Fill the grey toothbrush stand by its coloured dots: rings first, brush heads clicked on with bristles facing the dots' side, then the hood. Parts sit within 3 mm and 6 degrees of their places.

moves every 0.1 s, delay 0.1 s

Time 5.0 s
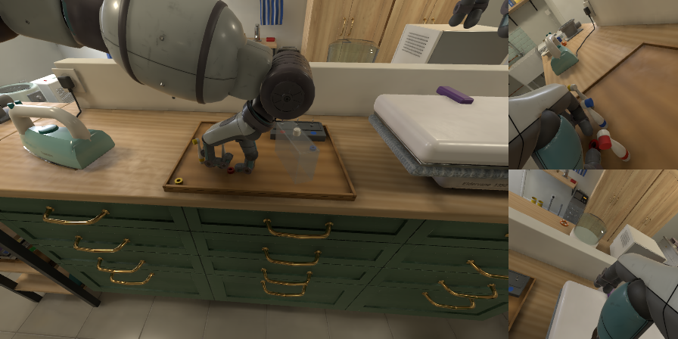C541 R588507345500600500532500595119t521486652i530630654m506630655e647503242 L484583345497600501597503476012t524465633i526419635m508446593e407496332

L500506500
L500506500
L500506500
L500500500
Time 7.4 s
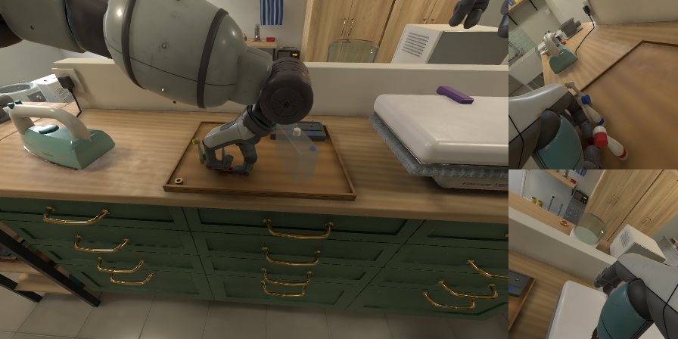C541 R588507345500600500532500595119t521486652i530630654m506630655e647503242 L484585345497600501597503476004t524459633i527425635m508446589e407497332

Lm500500498
hold
L500498500
L500492500
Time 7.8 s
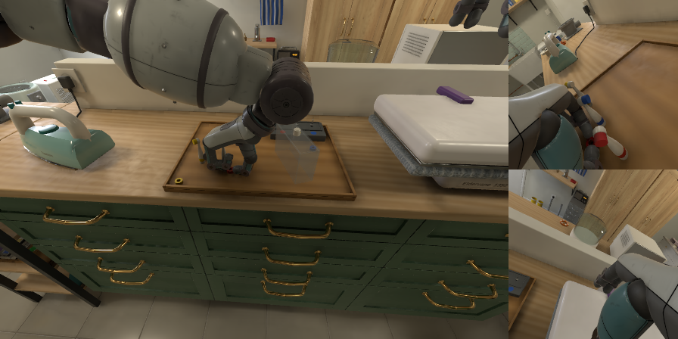C541 R588507345500600500532500595119t521486652i530630654m506630655e647503242 L484585345497600501597503476004t524459633i527425635m508446586e407497332

L500486500
L500483500
L500482500
L500482500
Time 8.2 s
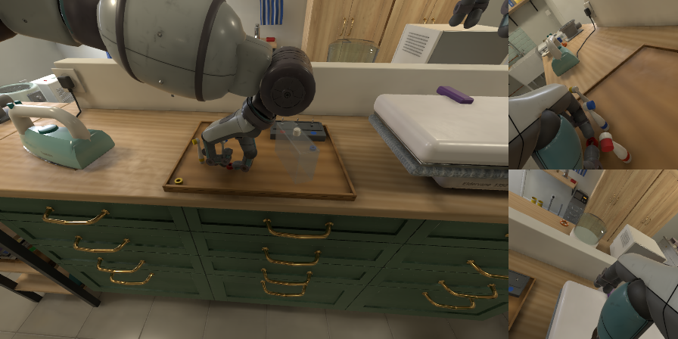C541 R588507345500600500532500595119t521486652i530630654m506630655e647503242 L484581345497600501597503476003t524459633i527425635m508446586e406495331

L500483500
L500484500
L500483500e498490495
L500483500e498488494
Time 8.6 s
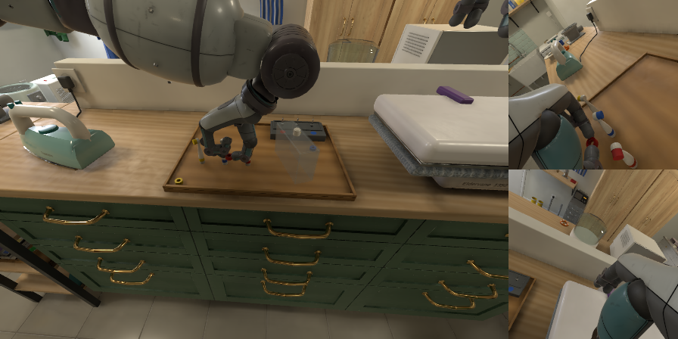C541 R588507345500600500532500595119t521486652i530630654m506630655e647503242 L484574345497600501597503476003t524459633i527425635m508446586e405492330

L502479503500505500500
L505474508500511500500
L512472517500519500500
L519477527500526500500
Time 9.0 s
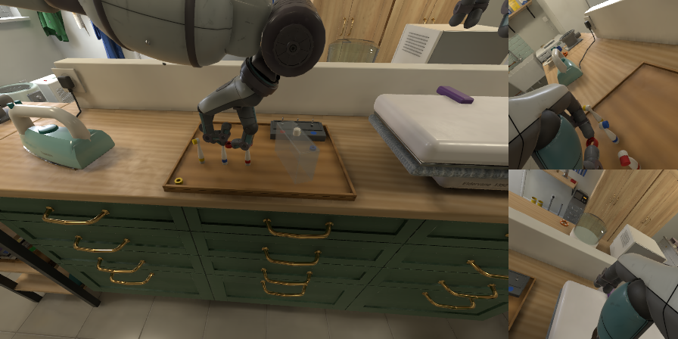C541 R588507345500600500532500595119t521486652i530630654m506630655e647503242 L485565346498600501595503470003t524459633i527425635m508446586e404488327

L527483537500533500500e502496499
L531489543501537500500e500499500
L533493547501538499500e500504502
L534497548501536499500e500508504
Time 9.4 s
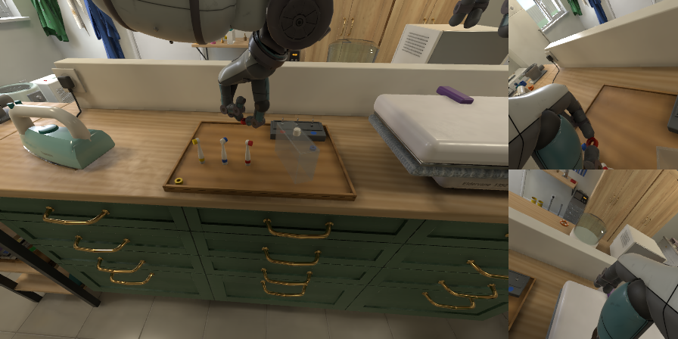C541 R588507345500600500532500595119t521486652i530630654m506630655e647503242 L495557360497600500575502433003t524459633i527425635m508446586e405486327

L534498549501535499500e500512506
L535499549502536498500e497526511
L534500547502536498500e495531512
L531503545501535498500e496527510
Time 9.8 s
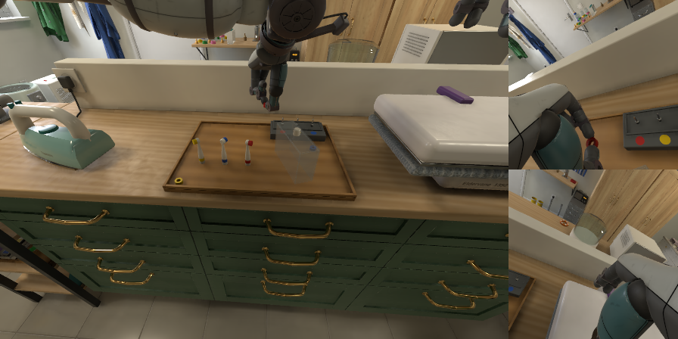C541 R588507345500600500532500595119t521486652i530630654m506630655e647503242 L509556379498600501534502406003t524459633i527425635m508446586e406491330

L526510538501529498500e499521508
L519523528501518498500e501520508
L512533516501509498500e503520508
L506534507e500518506
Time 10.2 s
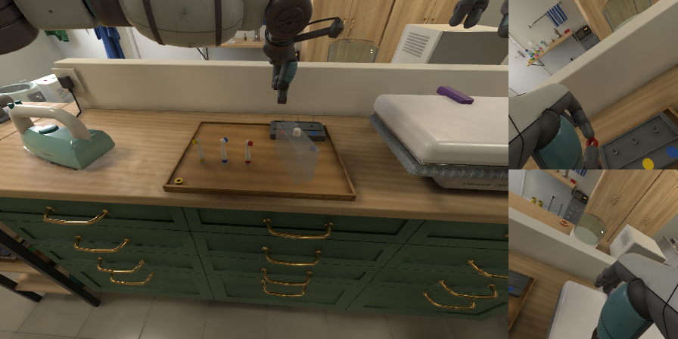C541 R588507345500600500532500595119t521486652i530630654m506630655e648503242 L519560394499600501496501400003t524459633i527425635m508446586e407501334

L502525502e497512503
L500513500e498505501
hold
L500500499
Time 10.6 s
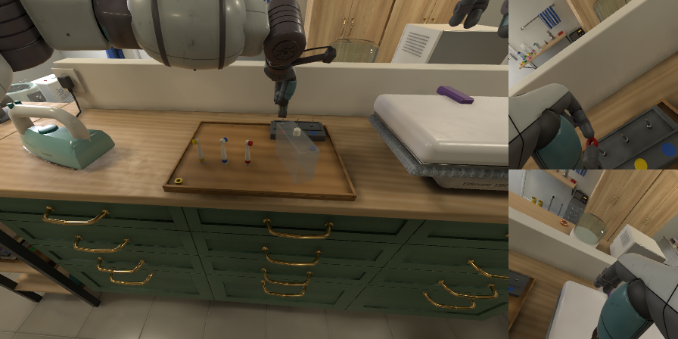C541 R588507345500600500532500595119t521486652i530630654m506630655e647503242 L521570396500600502493502400003t524459633i527425635m508446586e408505335

hold
hold
L500502500501500500500
L500505500
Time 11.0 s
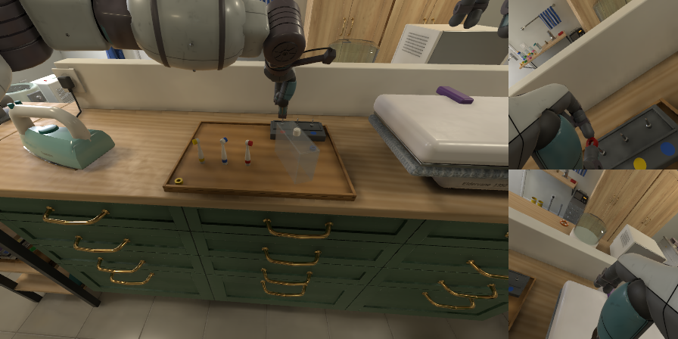C541 R588507345500600500532500595119t521486652i530630654m506630655e647503242 L521570396500600502493502400003t524459633i527425635m508446586e408505335

L500506499
L500506499
L500506499
L500506500
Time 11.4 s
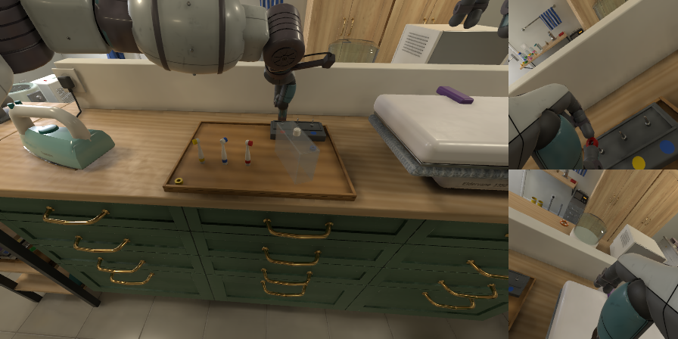C541 R588507345500600500532500595119t521486652i530630654m506630655e647503242 L521572396500600503493503400003t524459633i527425635m508446586e407506336

L500506500
L500506500
L500506500
L500506500
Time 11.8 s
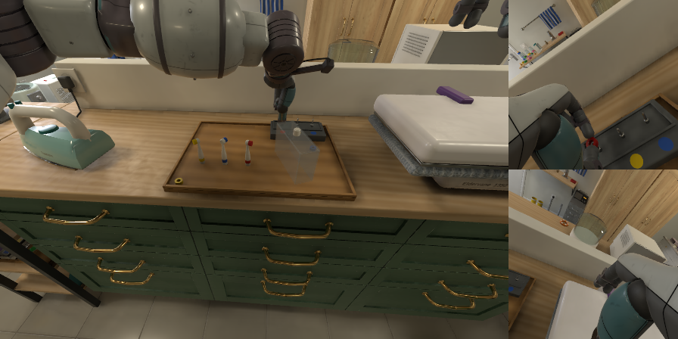C541 R588507345500600500532500595119t521486652i530630654m506630655e647503242 L521574396500600503493503400003t524459633i527425635m508446586e407507336

L500506500
L500506500
L500505500
L500506500
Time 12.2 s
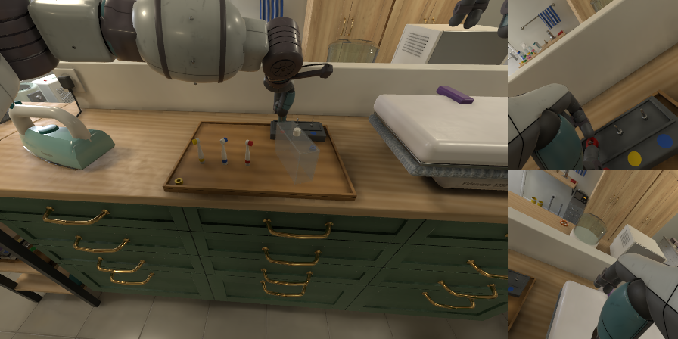C541 R588507345500600500532500595119t521486652i530630654m506630655e647503242 L521577396500600503493503400003t524459633i527425635m508446586e407509336

L501506500
L501506500
hold
hold
